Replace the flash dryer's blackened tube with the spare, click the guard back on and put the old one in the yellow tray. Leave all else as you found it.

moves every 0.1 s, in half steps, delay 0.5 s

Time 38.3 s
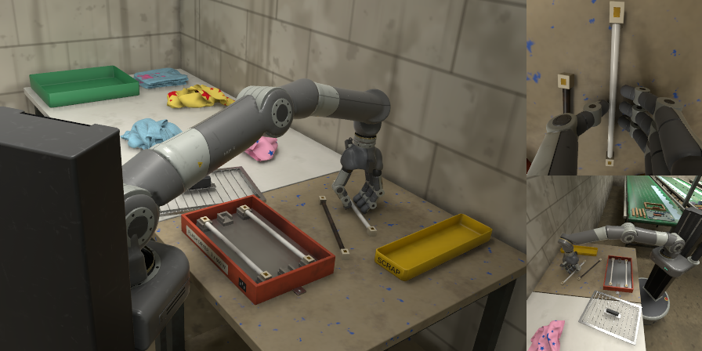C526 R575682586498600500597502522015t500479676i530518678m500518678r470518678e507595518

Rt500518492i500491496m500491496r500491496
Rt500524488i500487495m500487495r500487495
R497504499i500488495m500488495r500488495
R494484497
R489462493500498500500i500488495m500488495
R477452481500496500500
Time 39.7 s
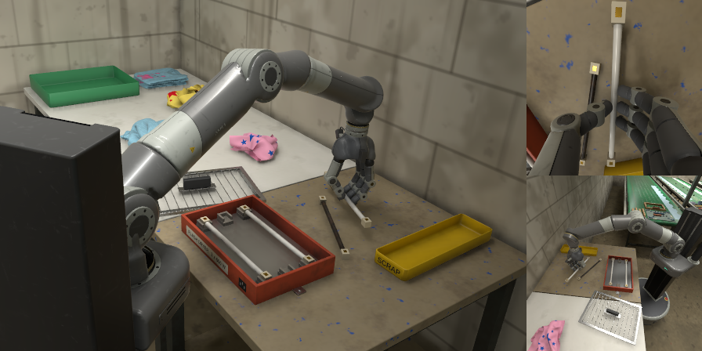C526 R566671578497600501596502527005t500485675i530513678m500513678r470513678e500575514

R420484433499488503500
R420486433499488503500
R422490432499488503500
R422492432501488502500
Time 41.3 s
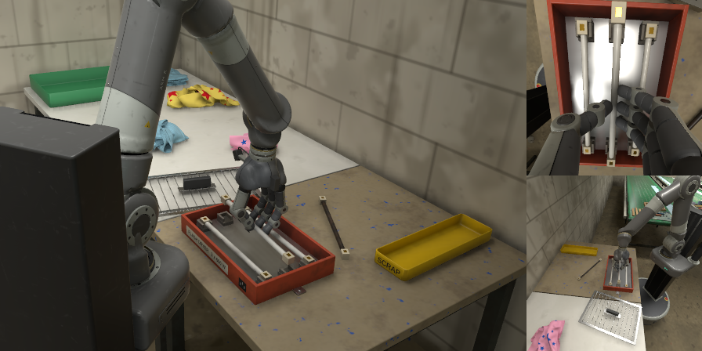C526 R505668527495600505582501557005t500485675i530513678m500513678r470513678e464526473

R499522498
R499522498502500499500
R499516498
R499510498
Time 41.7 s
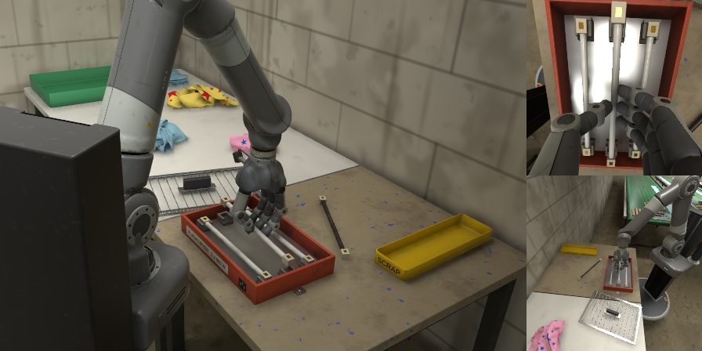C526 R505669527495600505582502557005t500485675i530513678m500513678r470513678e465527474

R502508499
R503506498499500498500
R502504496
R501504497496500498500
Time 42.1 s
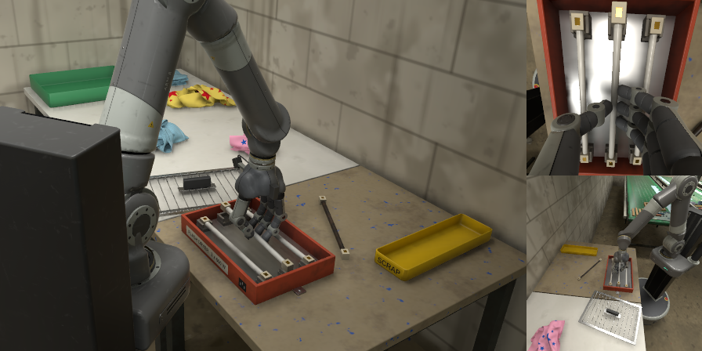C526 R505673527495600506582501557005t500485675i530513678m500513678r470513678e466528475

R500508500494500497500
R500512500493500495500
R500510500494500494500
hold
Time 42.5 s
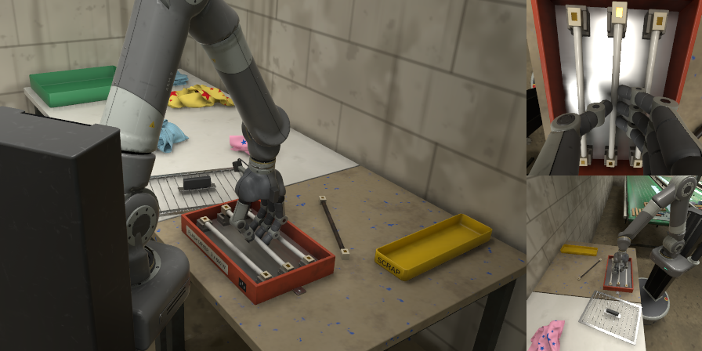C526 R506675527496600505582500557005t500485675i530513678m500513678r470513678e467528477

hold
R502502499
hold
hold
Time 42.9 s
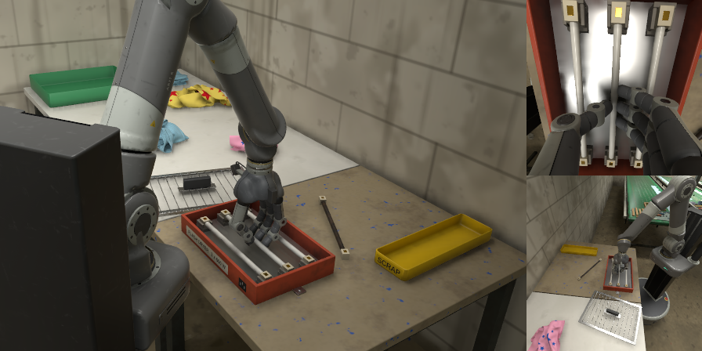C526 R505677527499600501582500557004t500485675i530513678m500513678r470513678e467529479

Rt500511496i500494498m500494498r500494498
R502500499t500501500i500499500m500499500r500499500
Rt500498500i500502500m500502500r500502500
Rt500498500i500503500m500503500r500503500
Rt500497499i500504499m500504499r500504499
Rt500493500i500507500m500507500r500507500
Rt500492500
Rt500495500
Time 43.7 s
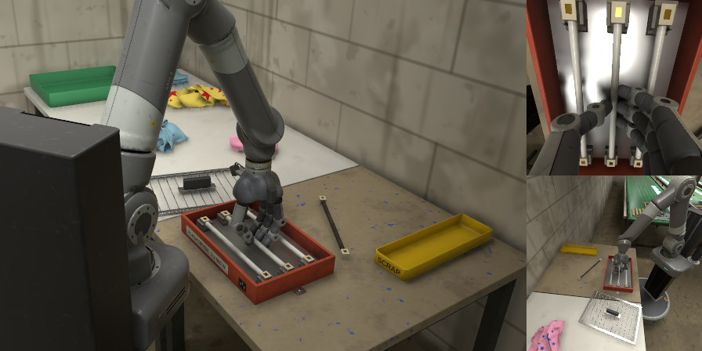C526 R505677527500600500582500557006t500484676i530513678m500513678r470514678e466529480

Rt500499500i500501500m500501500r500501500
R498484501t500497500i500504500m500504500r500503500
R498460501r500503500
R497452502503496501500m500503500
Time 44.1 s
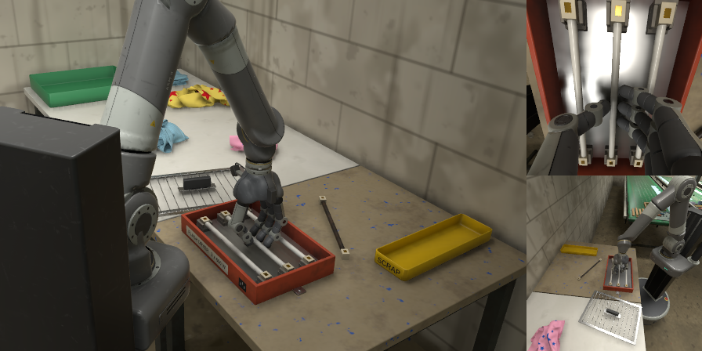C526 R506677526500600500582500557014t500481676i530518678m500518678r470518677e466529480

R493458508506494499500
R487470521512490498500
R479480532520482495500
R474486540524478493500
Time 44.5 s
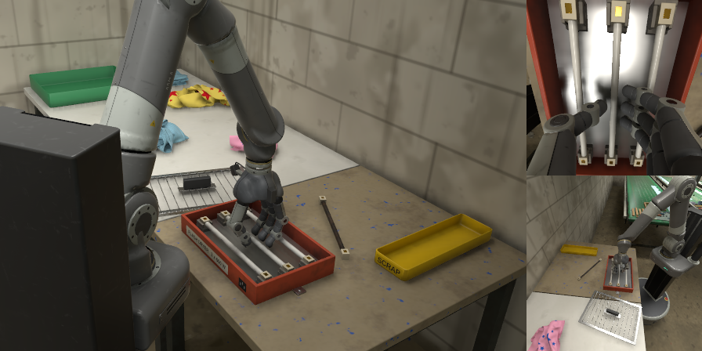C526 R505676527500600500582500557023t500476676i530522678m500522678r470522678e466529479

R474488543523476492500
R471490546523474492500
R468492548523472492500
R468494553520472491500
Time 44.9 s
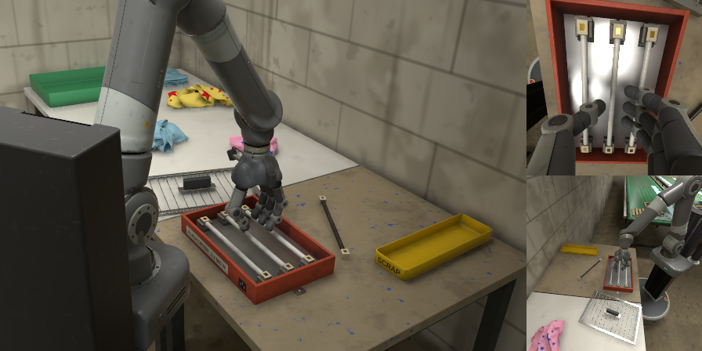C526 R504666529501600506579496561028t500473676i530525678m500525678r470525678e461526471

R467496555517470490500
R464496557515468489500
R463496560510468490500
R461496566506468490500
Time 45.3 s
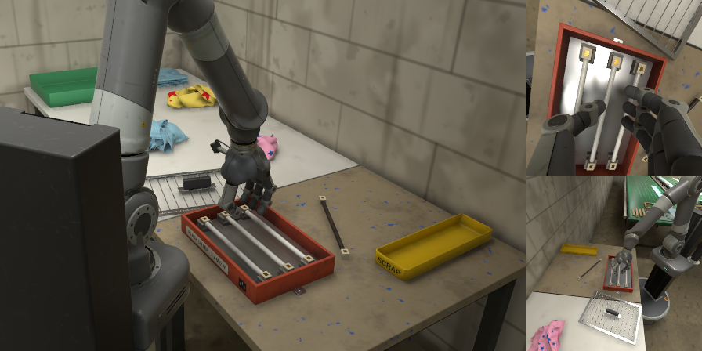C526 R498664539504597524566480572028t500473676i530525678m500525678r470525678e458524466

R461498568504466491500
R460498567501466493500
R461500566494466494500
R462500567491466496500
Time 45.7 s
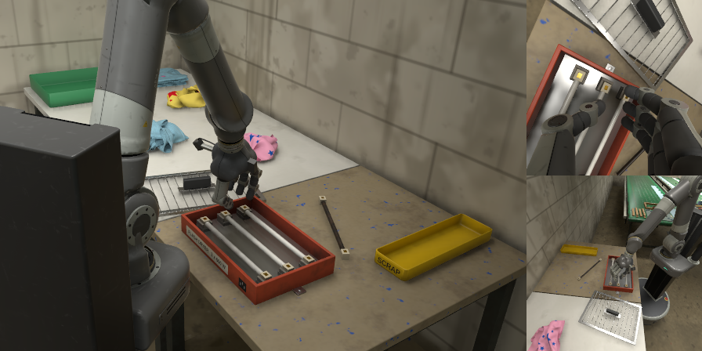C526 R490662552504593537546465582028t500473676i530525678m500525678r470525678e458524467

R462500567487468498500
R465502564484470500500
R467502560482470501500
R468504557481470504500
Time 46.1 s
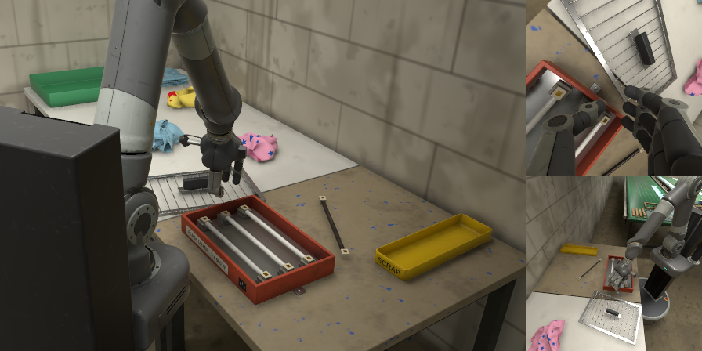C526 R482662567501592540520461590028t500473676i530525678m500525678r470525678e460526475

R472506555480472505500
R472508553478474506500
R475508549477478508500
R479512540482482508500
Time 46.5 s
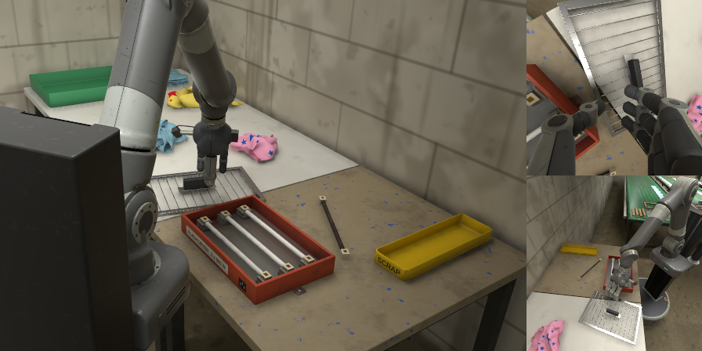C526 R473662581494595530496470595028t500473676i530525678m500525678r470525678e461532488

R485514529488486507500
R490510515493492504500
R498504504497498502500
hold
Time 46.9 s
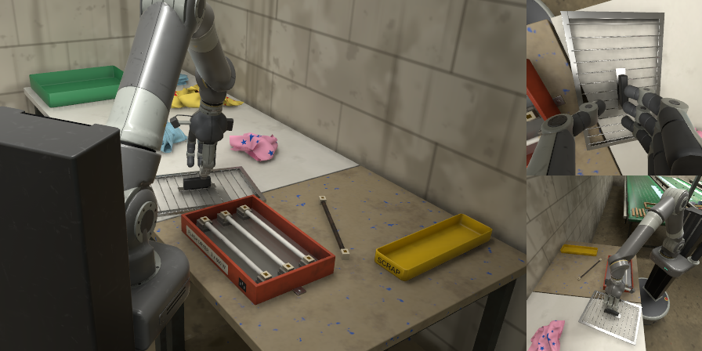C526 R466663593486598511475486596028t500473676i530525678m500525678r470525678e464542503

hold
hold
R500518500t500499500i500501500m500501500r500501500
R499534498
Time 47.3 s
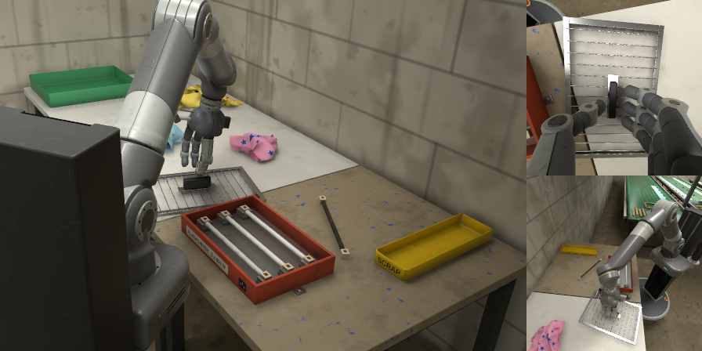C526 R463666600481598498465495594028t500473676i530525678m500525678r470525678e466552514

R499540498500498500500
R499536498
R500530500
R500524500
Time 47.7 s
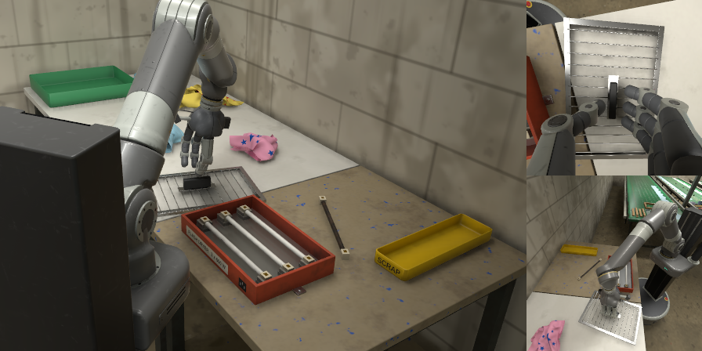C526 R463666600480598498465495594028t500473676i530525678m500525678r470525678e466552514

R500514500
hold
hold
hold
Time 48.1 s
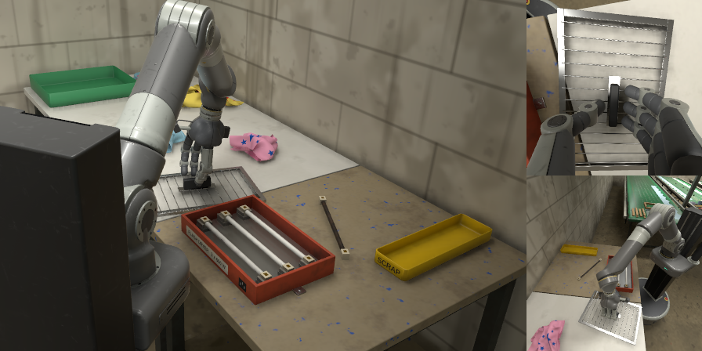C526 R462674599480598498465495593030t500472676i530526678m500526678r470525678e467555517

hold
Rt500505500i500495500m500495500r500495500
hold
Rt500505500i500495500m500495500r500495500
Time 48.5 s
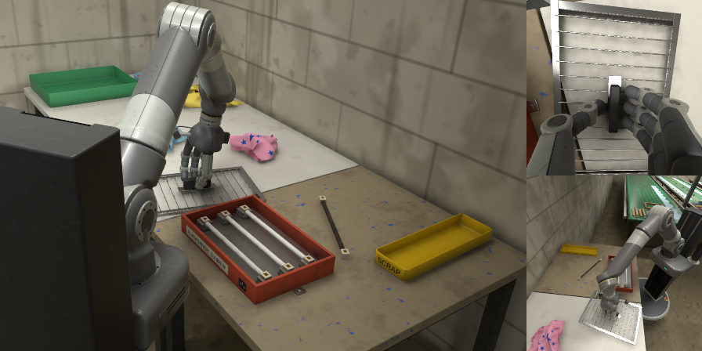C526 R462677599480598498465495593030t500472676i530526678m500526678r470526678e467557518

Rt500505500i500495500m500495500r500495500
Rt500505500i500495500m500495500r500495500
Rt500505500i500495500m500495500r500495500
Rt500505500i500495500m500495500r500495500
R499500498t500500499i500499500m500499500r500499500
Rt500514494i500492497m500493497r500493497
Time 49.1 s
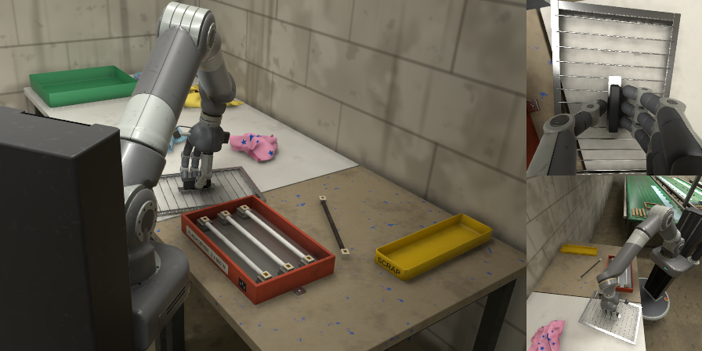C526 R462677599480598498465495593022t500476676i530522678m500521678r470521678e467557518

Rt500529485i500484493m500485493r500485493
Rt500539477i500478490m500479490r500479490
Rt500537478m500480491r500480491
hold
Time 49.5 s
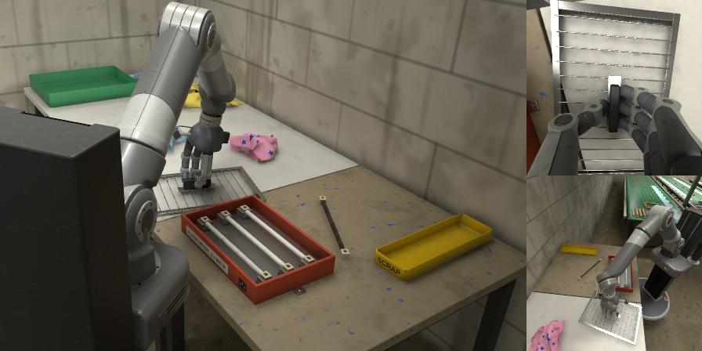C526 R462677600480598498465495593013t500480676i530517679m500517679r470516678e467557518

Rm500480491
hold
R500496500
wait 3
R500476500
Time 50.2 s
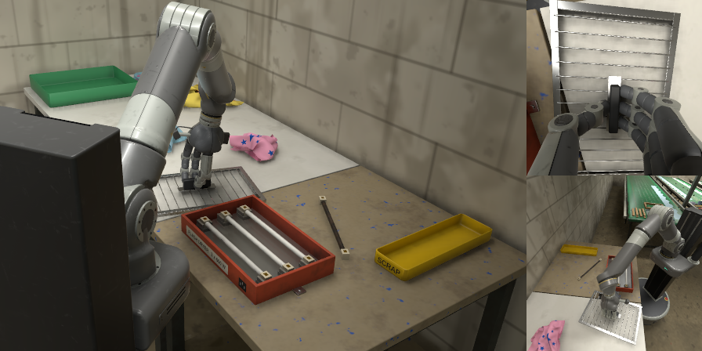C526 R462678599480598498465495593009t500483675i530516678m500515677r470515677e467556518

R501450497500502500500
R507426489500506500500
R514416476500512500500
R526418460500520500500
R533428445500528500500
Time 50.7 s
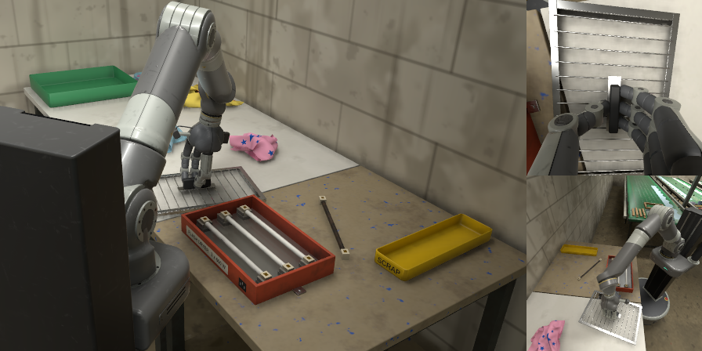C526 R462677599480598498465495593009t500483675i530516678m500515677r470515677e467556518

R537444435498532501500
R541460431498534501500
R541474431498534501500
R541482431498536501500
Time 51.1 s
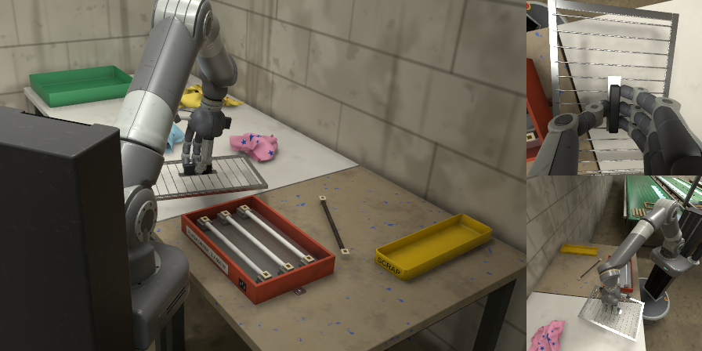C526 R464663597480598499469495595009t500483675i530516678m500515677r470515677e466549511

R539490432497536499500
R539494432499534498500
R539498432500534500500
R541500431498534501500
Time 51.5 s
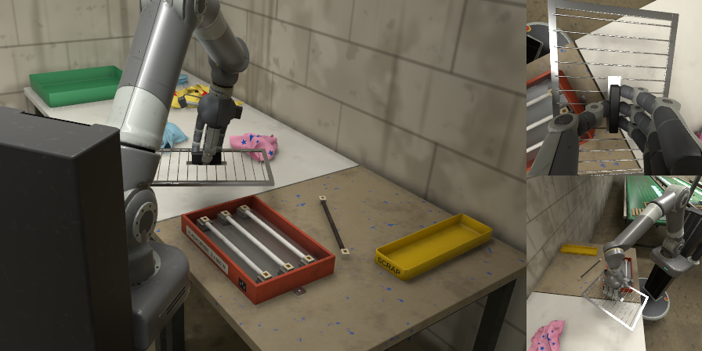C526 R472650583481598504493494600009t500483675i530516678m500515677r470515677e464537495

R541504431498534501500
R539508432499534498500
R539510432499534498500
R539512432498534501500
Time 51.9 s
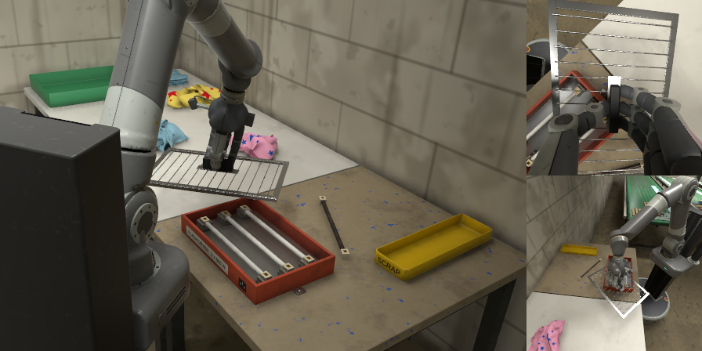C526 R481648568483598509520494598009t500483675i530516678m500515677r470515677e462529482

R542516432498534501500
R539520432500536500500
R538522433499534498500
R536524438497530499500
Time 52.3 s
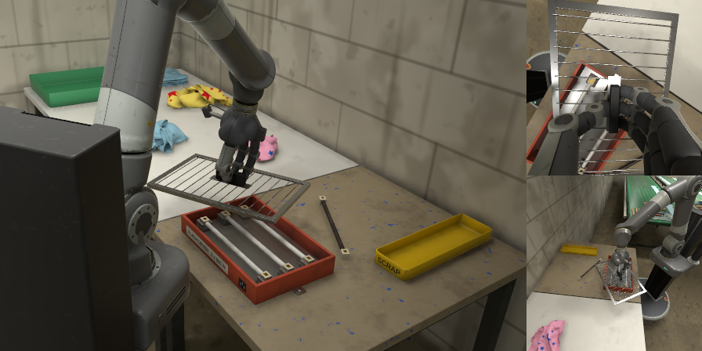C526 R490649552485598514546494589009t500483675i530516678m500515677r470515677e460525472

R529526454498524501500
R519524469500516500500
R509512483499508498500
hold
